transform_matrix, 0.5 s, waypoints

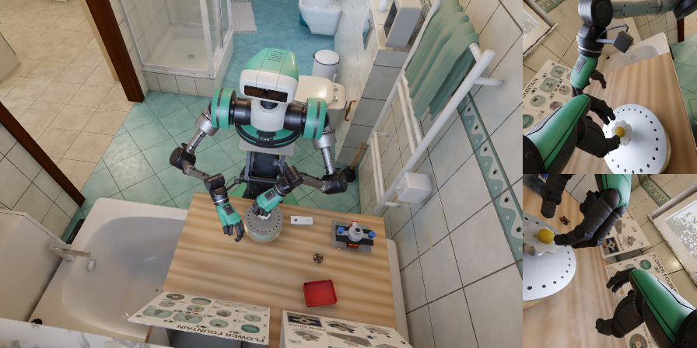R 560 -76 132, 34 -2 -94, 62 76 21, 60, tips 15 9 124, 24 84 125, 7 84 126, -10 40 66, -22 39 60. L 450 38 159, 0 0 -100, -54 84 0, 28, tips 15 -26 124, 24 -69 125, 6 -68 125, -10 -41 66, -22 -39 59. Base. Camera 1046 75 1220, -59 -6 -81, -14 99 3
right matrix: -0.706 0.621 0.341 0.560 0.654 0.756 -0.022 -0.076 -0.272 0.207 -0.940 0.132; gripper: 0.060; thumb: 0.015 0.009 0.124; index: 0.024 0.084 0.125; middle: 0.007 0.084 0.126; ring: -0.010 0.040 0.066; little: -0.022 0.039 0.060
left matrix: -0.840 -0.543 -0.002 0.450 -0.543 0.840 -0.003 0.038 0.003 -0.001 -1.000 0.159; gripper: 0.028; thumb: 0.015 -0.026 0.124; index: 0.024 -0.069 0.125; middle: 0.006 -0.068 0.125; ring: -0.010 -0.041 0.066; little: -0.022 -0.039 0.059
base: 0.000 0.000 0.000

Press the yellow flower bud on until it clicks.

right matrix: -0.709 0.622 0.332 0.560 0.655 0.756 -0.020 -0.076 -0.263 0.203 -0.943 0.132; index: 0.024 0.085 0.125; ring: -0.010 0.040 0.065; little: -0.021 0.039 0.060
left matrix: -0.834 -0.552 -0.011 0.451 -0.552 0.834 -0.005 0.038 0.012 0.002 -1.000 0.158; gripper: 0.010; thumb: 0.015 -0.034 0.124; index: 0.024 -0.059 0.125; middle: 0.006 -0.059 0.125; little: -0.021 -0.039 0.060
